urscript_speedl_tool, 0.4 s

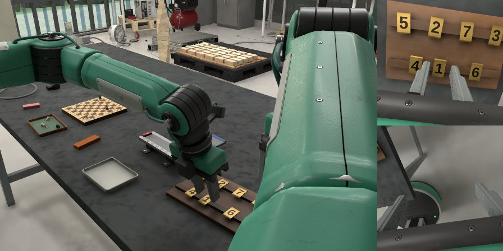R 135 298 363, 0 100 0, 58 0 -81, 110. L 27 456 625, 18 97 18, 69 0 -72, 32. Camera 1297, -1 44 90, 100 2 0

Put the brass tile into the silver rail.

speedl(in_tool([0.000, 0.000, 0.000, 0.00, 0.00, 0.00]), a=5) # right
rq_move(0) # right
speedl(in_tool([-0.005, 0.000, 0.024, 0.01, -0.01, 0.00]), a=5) # left
rq_move(194) # left
